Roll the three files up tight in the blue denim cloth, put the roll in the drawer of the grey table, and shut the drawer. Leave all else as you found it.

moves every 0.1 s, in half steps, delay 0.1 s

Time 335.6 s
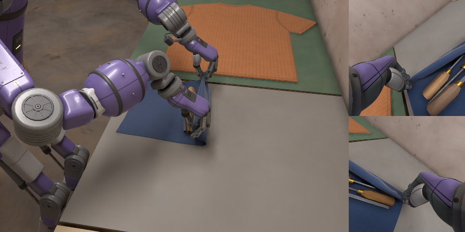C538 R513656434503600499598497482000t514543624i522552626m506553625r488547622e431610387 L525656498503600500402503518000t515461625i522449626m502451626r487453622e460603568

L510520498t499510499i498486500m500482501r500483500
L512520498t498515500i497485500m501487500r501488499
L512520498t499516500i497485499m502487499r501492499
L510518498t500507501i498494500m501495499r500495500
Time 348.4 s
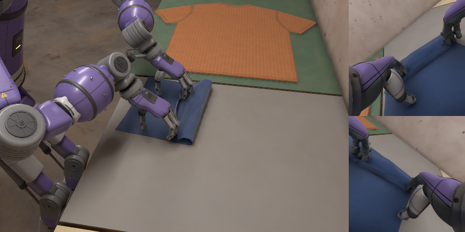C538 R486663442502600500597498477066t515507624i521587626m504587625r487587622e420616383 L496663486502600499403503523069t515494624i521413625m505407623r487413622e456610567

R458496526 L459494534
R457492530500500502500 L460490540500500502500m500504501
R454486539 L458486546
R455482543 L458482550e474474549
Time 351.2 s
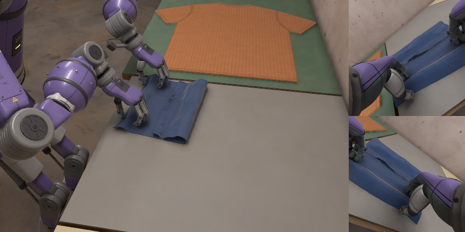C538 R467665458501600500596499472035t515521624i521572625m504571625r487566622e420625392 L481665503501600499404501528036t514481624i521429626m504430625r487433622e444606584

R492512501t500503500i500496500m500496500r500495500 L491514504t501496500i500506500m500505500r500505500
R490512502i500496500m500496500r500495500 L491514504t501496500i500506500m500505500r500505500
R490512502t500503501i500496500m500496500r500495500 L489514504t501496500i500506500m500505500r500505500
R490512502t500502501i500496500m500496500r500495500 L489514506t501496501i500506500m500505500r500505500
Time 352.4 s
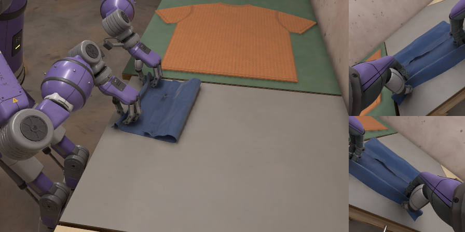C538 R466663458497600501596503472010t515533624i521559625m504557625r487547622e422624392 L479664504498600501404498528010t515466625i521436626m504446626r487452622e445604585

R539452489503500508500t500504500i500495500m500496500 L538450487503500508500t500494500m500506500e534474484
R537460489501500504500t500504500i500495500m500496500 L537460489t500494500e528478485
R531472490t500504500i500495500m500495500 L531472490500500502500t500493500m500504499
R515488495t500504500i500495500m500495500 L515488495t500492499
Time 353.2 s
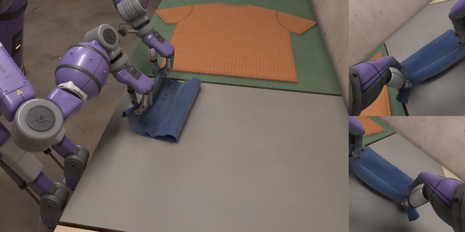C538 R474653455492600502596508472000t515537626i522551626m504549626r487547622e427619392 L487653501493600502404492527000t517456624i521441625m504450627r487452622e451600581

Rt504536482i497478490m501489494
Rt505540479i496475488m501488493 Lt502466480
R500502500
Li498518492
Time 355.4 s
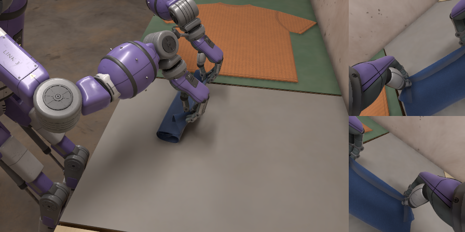C538 R514653444487599503595513473000t516538625i522551626m503545624r487547622e440609400 L527653490487599504405486528000t518455624i519440625m505451627r487452622e468599556

R533536490504500509500 L533536492502500510500
R523536494501500506500 L521536494501500506500
R513538496500500502500 L514538497
R506536499 L508534499
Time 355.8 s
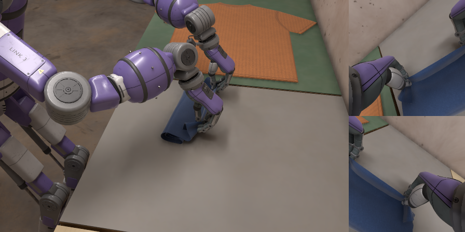C538 R520660442480598506594520473000t516538625i522551626m503545624r487547622e443610405 L533660488481598505406480527000t518455624i519440625m505451627r487452622e469601548

R502522498 L504522499
hold
hold
R500502500
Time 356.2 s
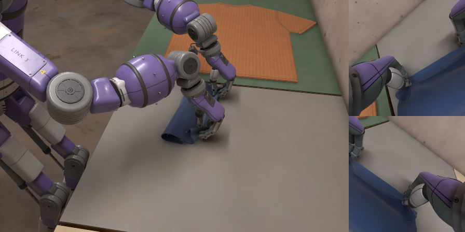C538 R520664442481598506594520473000t516538625i522551626m503545624r487547622e442611405 L534664488481598505406480527000t518454624i519440625m505451627r487452622e469602547

Ri496476488m502492495r500501500 Lt502468481m500513492r500499500
R502500500500500498500t503527487i498486493m501499498r500507500 L502500500500500498500t500480489i501512495m499505495r500494501
R504500499499500496500t500503497i499507500m500511500r499516501 L504500499499500496500t498504498i501498499m499487501r500486501
R504500499499500494500t498485499i498517500m499523502r500522500 L504500499499500494500t497523501i502489501m500480500r499475501
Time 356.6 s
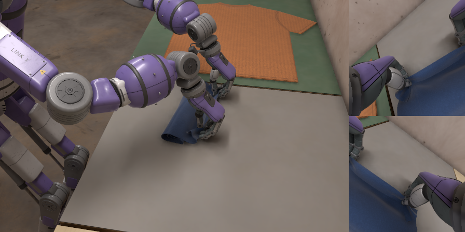C538 R521664442482598505594519473000t517540625i526551626m504548624r487551622e442611405 L534664488482598505406481528000t518454623i520439624m504451626r487448622e469602547

R504500499497500494500t499479500i496520500m501520501r501515500 L504500499499500494500t497526502i501488501m501482500r500482500
R504500499497500494500t499481501i498518499m501516500r501509499 L504500499497500494500t498521501m500487498r500490499
R504502499499500494500t500492500i497515498m500509499r500505499 L504502499497500494500t500508500m500494499
R504502497499500494500t500499500i497511498m500504500 L504502499499500494500t500501500
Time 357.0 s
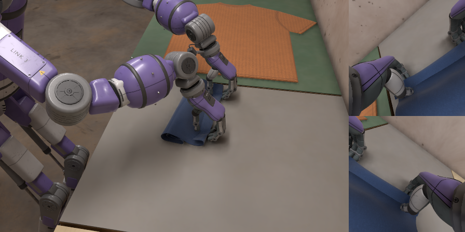C538 R522664442486599504595515473035t515521624i521571625m504571625r488570622e441612404 L535664487486599504405486528035t515479624i521428625m504429625r487427622e468603548

R506502497499500494500 L506502497499500494500
R506502499499500494500i500501501 L506500499499500494500
R504502499499500494500i502495502m500500501 L504500499497500494500
R504502499497500494500i501493502 L504500499497500492500
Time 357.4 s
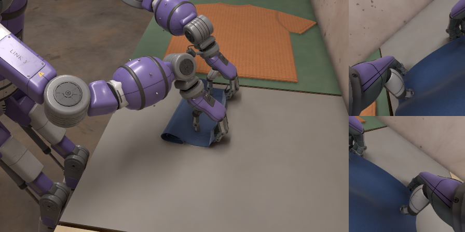C538 R523664441490599503596510472040t515521624i519579624m504573625r487572621e441612404 L536664487491600503404490528036t515479624i521427625m504428625r487427622e468603549

R504502499497500494500i501494501 L506502497499500492500
R510502498499500494500i501495500 L511502496499500494500
R517502495499500492500 L517500495499500494500
R533502490496500491500i501498500 L531500490497500492500
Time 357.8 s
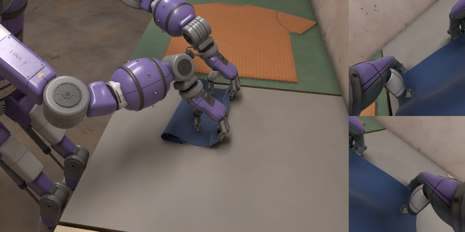C538 R525664441495600502596505472036t515521624i521571625m504572626r487572621e441613404 L538664486495600501404495528036t515479624i521427625m504428625r487427622e468604549

R545502488496500491500i500501500 L545500488496500491500
R548500487498500490500e519486517 L550500487498500488500e512494465
R545494488498500490500 L545494488498500488500
R525472491499500492500 L523472492
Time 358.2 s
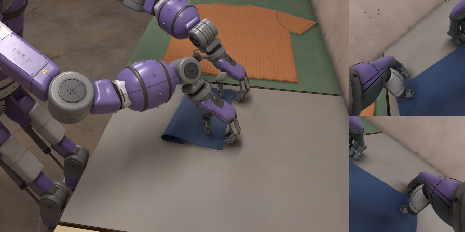C538 R534665438502600500596498472036t515521624i521572625m504572626r487572621e444610408 L547664484502600500404502528036t515479624i521427625m504428625r487427622e470603542

R496448503 L496448501
R460446515 L459446509i500501500
R429458525 L428460515
R408478533501500504500e470512461 L404478520500500502500e477498577
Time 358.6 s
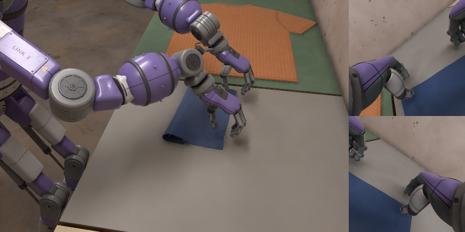C538 R531656439505600499596495472036t515521624i521572625m504572626r487572621e441610402 L544655484505600499404505528036t515479624i521428625m504428625r487427622e468601551

R403488536 L396488521501500504500e474498572
R405496536501500506500 L400496520501500506500e473502562
R414496532 L410498518501500506500e474504549
R434498526 L431498515e480500536
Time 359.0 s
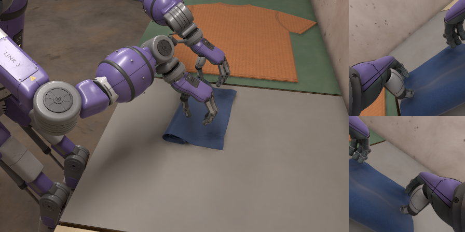C538 R511653447503600500596497472036t515521624i521572625m504572626r487572621e436613396 L524652488503600499404503528036t515479624i521428625m504428625r487427622e463602564

R454498516501500504500 L451498511501500504500
R475500509 L474500505
L492502501
hold
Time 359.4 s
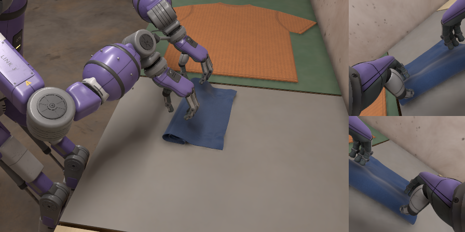C538 R503652450501600500596499472036t515521624i521572625m504572626r487572621e434614395 L515652490501600500404502528036t515479624i521428625m504428625r487427622e461601568

hold
hold
hold
R500500502
R500498502
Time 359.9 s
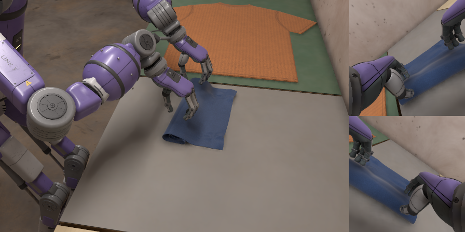C538 R503652450501600500596499472036t515521624i521572625m504572626r487572621e434614396 L515652490501600500404501528036t515479624i521428625m504428625r487427622e461601567

hold
hold
hold
R505504503500496500500t500495500i500506500m500506499r500506500 L503504504500496500500t500506500i500494500m500494500r500495500
R509508506500492500500t500489500i500512500m500511499r500512500 L507508507500492500500t500511500i500488500m500489500r500489500
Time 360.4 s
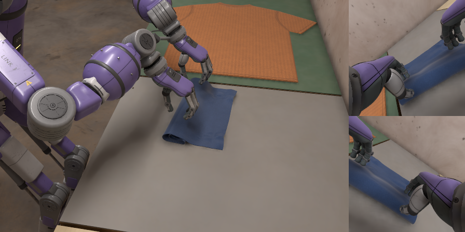C538 R503652450501600500596499473039t515520624i521573625m504574626r487574621e434614396 L515652491501600500404501527039t515480624i521427625m504426625r487426622e461602567

R509510506498492500500t500484500i500516500m500515500r500515500 L510510508500492500500t500516500i500484500m500484500r501486500
R509510506500492500500t500482500i500517500m500517500r500517500 L509508506500492500500t500517500i500483500m500483500r501484500
R509508506500492500500t500483500i500516500m500516500r500516500 L510508508500492500500t500517500i500484500m500484500r500484499
R509510506500492500500i500510500 L510510508500492500500
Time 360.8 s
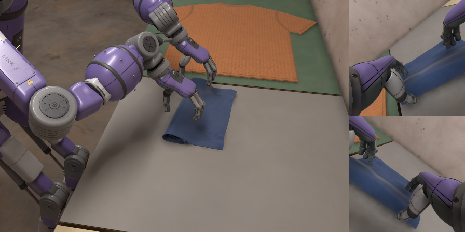C538 R505654452501600500598499479081t515499625i521595626m504594625r487595622e435614397 L517654492501600500402501521080t515501625i521405626m504406625r488406622e461603567

R509514506500492500500 L507516507500492500500
R507522505 L505522505500494500500r500498500
R502532502500498500500 L503532504
R500540500 L502538500
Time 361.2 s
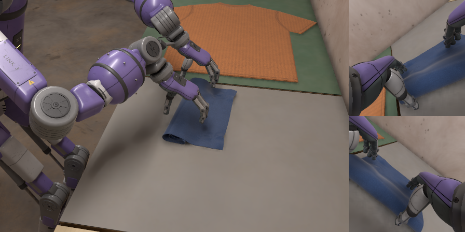C538 R507659453501600500599499483091t515494624i521599626m504599625r487600621e435616398 L518659493501600500401501517091t515506625i521400625m504401625r487400621e460605566

R500540500 L500540498
R500534500 L500534500
R500520500 L500520502
hold
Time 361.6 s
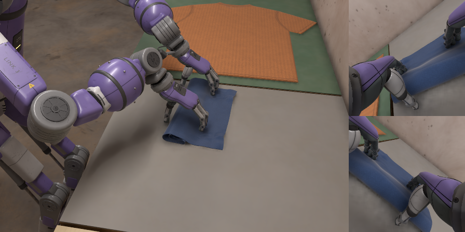C538 R507665453501600500599499483090t515494624i521599626m504599625r487600621e433618399 L519665493501600500401501517091t515506625i521400625m504401625r487400622e459608565

hold
L500504500
Rt500503500i500498500m500497501r500497500 Lt500498500i500503500m500504501r500503500
Rt500509500i500492500m500491501r500491500 Lt500492500i500508500m500509501r500509500
R500502500t500512500i500489500m500487500r500487500 L500502500t500489500i500512500m500513501r500512500
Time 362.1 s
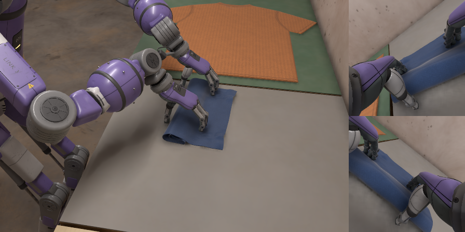C538 R507665453502600500599498483085t515497624i521596626m504598625r487596621e433618399 L519665493502600500401502517085t515504625i521404626m504403625r487404622e459608565

Rt500512500i500489500m500488500r500487500 Lt500489500i500511500m500512500r500512500
Rt500512500i500489500m500488500r500488500 Lt500489500i500512500m500512500r500512500
Rt500512500i500489500m500488500r500488500 Lt500489500i500512500m500512500r500512500
Rt500512500i500489500m500488500r500488500 Lt500489500i500512500m500512500r500512500
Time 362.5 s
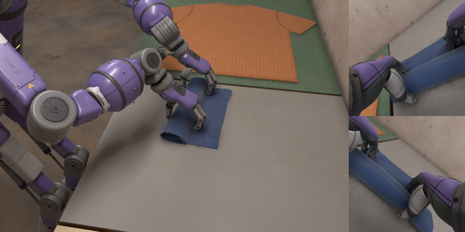C538 R507665453501600500599499483058t515509624i521582626m504582625r487579621e433618399 L518665493501600500401501517059t515493625i521420626m504418625r487420622e459608565

Rt500511500i500488500m500488500r500495500 Lt500489500i500505500m500511500r500505500
Rt501510500i500493500m500495500r500495500 Lt500489500i500506500m500505500r500505500
Rt501510500i500494500m500495500 Lt500489500i500501500m500504500
Rt501506499i500494499r500494500 Lt501493499i500505499m500502499r500504500
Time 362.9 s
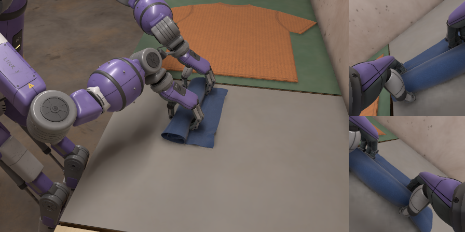C538 R507665453501600500599499483041t514517625i521573626m504572625r487571622e433618399 L518665493501600500401501517050t515489625i521422626m504426626r487428622e459608565

Rt502521495i500486497m500493498r500494500 Lt502479497i500514497m500507498r500503500
Rt503534490i499479494m500489497r500494500 Lt503465492i499522495m500510497r500503500
Rt503531490i499481494m500490497 Lt503463489i499522494m500512497r500504500
Rt502517495i499486497m500493499r500495500 Lt502471491i500519496m500510498r500506500
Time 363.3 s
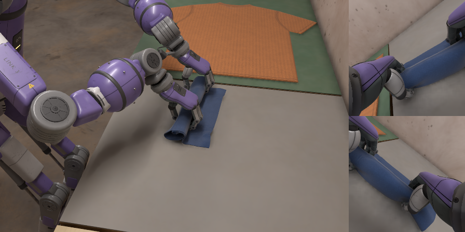C538 R507665453501600500599499483010t516536621i521560623m504561623r487564622e433619399 L518665493501600500401501517020t517470622i520434623m504436623r487432622e459608565

Rt501507498i500493499m500498500r500495500 Lt500484495i500514498m500506500r500507500
Rt500503499i500495500m500499501r500495500 Lt499493498i500509499m500502501r500506500
Rt500502500i500496500m500499501r500495500 Lt498495499i500508499m500501501r500506500
Rt500500501i500497500m500500501 Lt498497500i500506500m500500501
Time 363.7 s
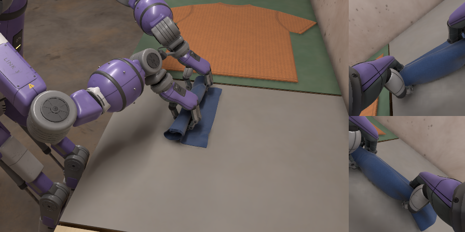C538 R507665453501600500599499483012t516533622i521559624m504559624r487558622e433618399 L519665493501600499401501517017t518470623i520436624m504441623r487440622e459608565

Rt500500501i500498500m500500501 Lt498499500i500505500m500500501r500503500
Rt499500500i500498500r501498500 Lt498499500i500504500m500500501r500502500
Rt499499500i500499501 Lt498499500i500503500r500502500
Rr500498500 Lt498500500
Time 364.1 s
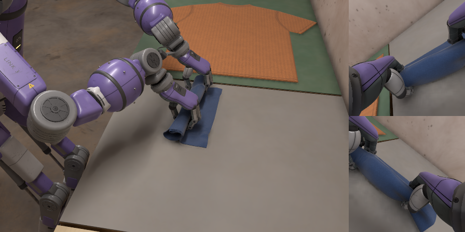C538 R507665453501600500599499483014t516530624i521559625m504559624r488556622e433618399 L519665493501600499401501517020t517474624i521437625m504441624r487443622e459608565

Rt500499500
Rm500500501 Lr500501500
Rt500501500r500499499 Lt499499500i500502500
hold
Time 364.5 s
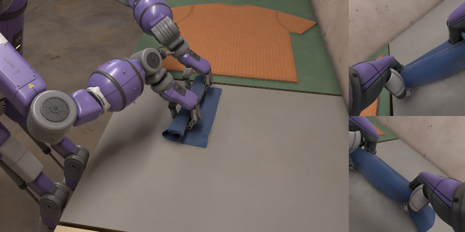C538 R507665453501600500599499483016t515528624i521559625m504559625r487555622e433618399 L519665493501600499401501517021t516475624i521437625m504441625r487444622e459608565

R500502500r500499500 L500502500t499500500
R500486500 L498486500t499499500m500500501
R500468500r500498500e508484490 L498468500
R500452500 L500452500r500501500e511474506
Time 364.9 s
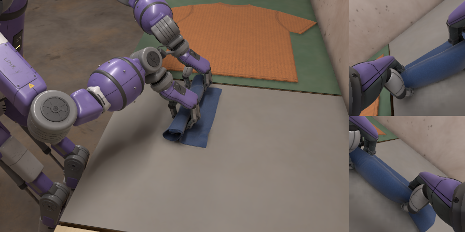C538 R507662453501600500599499483017t515528624i521560626m504559625r487555622e434617398 L518662493501600500401501517021t515475624i521438625m504441625r487445622e460607566

R498448498500500502500m500499500 L498446498500500502500m500501500
R499436494501500504500 L491436496501500504500t500499500
R499426492501500508500 L482428493501500508500i500501500
R496422491502500510500 L479424494502500510500t500497500i500496500m500493500r500493500
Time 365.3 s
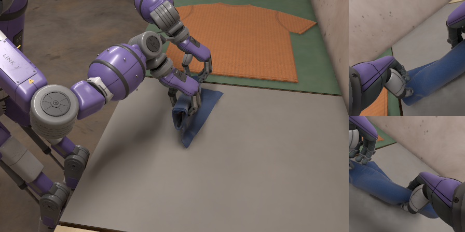C538 R506649452498600500599502483017t515528624i521561626m504558625r487553622e437612396 L516649493499600500401499517019t515474624i520439625m504442625r487445622e462601566

R496426491502500510500 L479428494502500510500t500503500i501490500m500487500r500488500
R497444492501500508500e515468493 L485446495501500508500r500490499
R499458494501500506500 L489458496501500506500i500495500r500490500
R499478496i500497499 L493480497
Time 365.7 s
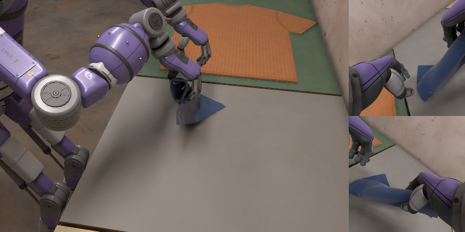C538 R506637450493600501598508483016t515528624i521561626m504558625r487553622e440606395 L513637492493600501402493517033t515477624i521429625m504430625r487433621e464596566

R500490500 L498492498
hold
Lr500499500
hold
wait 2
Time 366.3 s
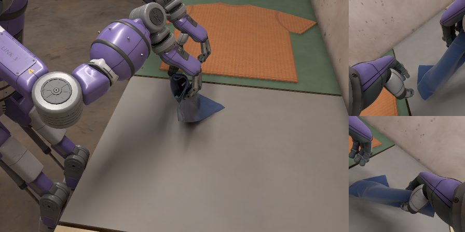C538 R506636450492600501598508483016t515528624i521560626m504558625r487553622e440605395 L512636491492600501402492517034t515478624i521429625m504429625r487429622e465595566

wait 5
R512508490500500498500 L499504496500500498500t500504500i500496500m500496500r500496500
R525516481499500496500 L498508490499500496500t500509500i500490500m500490500r500491500
R530522476499500494500 L497512484499500494500t500514500i500486500m500486500r500487500
R529522479 L497514482499500492500t500517500i500484500m500484500r500485500e503504493
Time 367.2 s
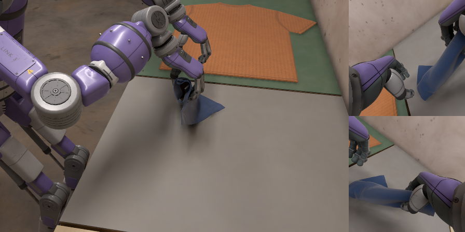C538 R509638447494600501598506483015t515528624i521559625m504558625r487553622e439606395 L512637490494600501402494517046t515483624i521422625m504422626r487422622e465596565

R522524478499500494500i500499500 L497518482499500492500t500518500i500483500m500483500r500483500
R516528479499500494500 L496520480499500492500t500514500i500487500m500486500r500486500
R504532479499500494500 L496524478i500492500
R494536479499500496500 L496524478
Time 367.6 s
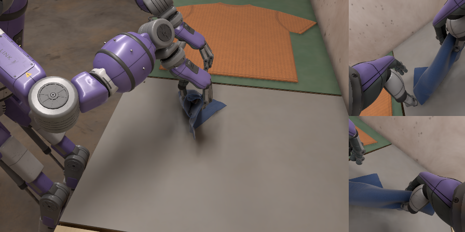C538 R513643443498600500599502483015t515528624i521559625m504558625r487553622e437608393 L512641486500600500401500517087t515504624i521402625m504402626r487402622e465599562

R487536482499500496500 L497524482500500498500
R481536483 L497524484
R475534486500500498500 L497522484
R473532487 L497520486
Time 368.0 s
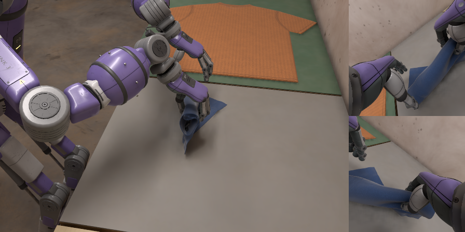C538 R510651439500600500599500483015t515528624i521559626m504558625r487553622e432612389 L511646482501600500401501517090t515506624i521401626m504401626r487401622e465602559

R472532489e474508480 L498518488
R474532489500500498500e474506482 L498516488
R476530492 L498512490
R477530494 L499512492
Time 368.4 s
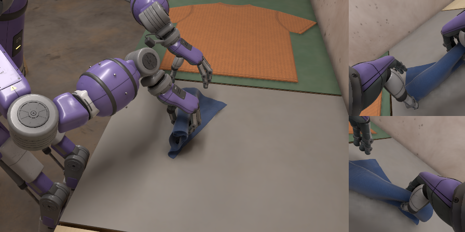C538 R505658437501600500599499483015t515528624i521559626m504558625r487553622e426614386 L511649479501600500401501517090t515506624i521401626m504401626r487401622e465603557

R479528498 L499510494
R481524497 L499508494
R487516498 L499504496
hold
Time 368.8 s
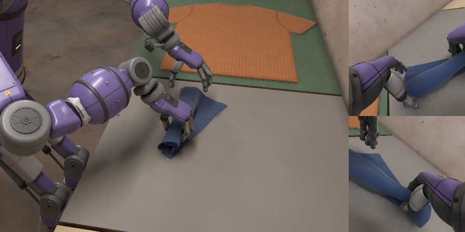C538 R501663436501600500599499483015t515529624i521559626m504558625r487554622e423616385 L510651478501600500401501517090t515506624i521401626m504401626r487401622e465604556

hold
hold
hold
hold
